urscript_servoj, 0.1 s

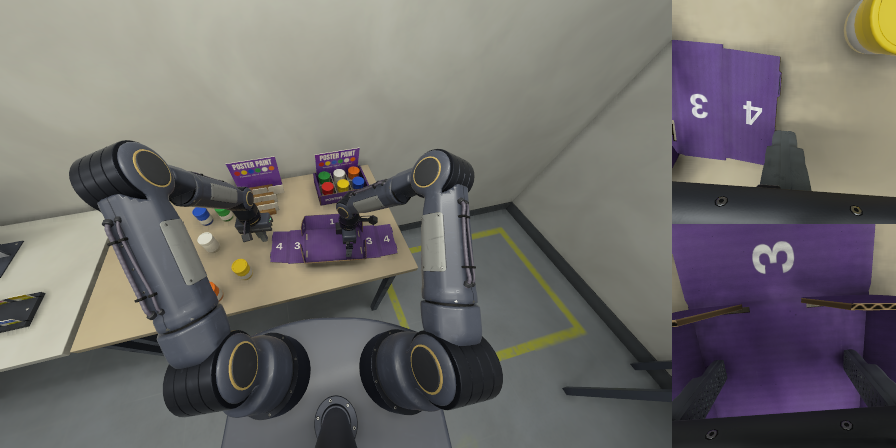R joints -6 66 11 88 -49 41 -41, 496 -56 15, 0 0 -100, -100 -6 0, 108. L joints 7 46 -6 97 -19 35 8, 485 255 70, 1 -8 -100, -5 100 -8, 0. Torso joints 583. Base. Head -1 55. Camera 43 -1 786, 57 -1 -82, -2 -100 0
servoj([-0.1004, 1.1562, 0.1906, 1.5335, -0.8490, 0.7221, -0.7209]) # right
rq_move(4) # right
servoj([0.1180, 0.8018, -0.0995, 1.6972, -0.3357, 0.6141, 0.1355]) # left
rq_move(255) # left
set_torso([0.583])
set_base([0.000, 0.000, 0.0000])
set_head([-0.0249, 0.9617])

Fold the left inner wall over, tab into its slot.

servoj([-0.1003, 1.1769, 0.1795, 1.5290, -0.8601, 0.6984, -0.7118]) # right
servoj([0.1387, 0.8022, -0.0939, 1.6889, -0.3322, 0.6128, 0.1155]) # left
set_torso([0.582])
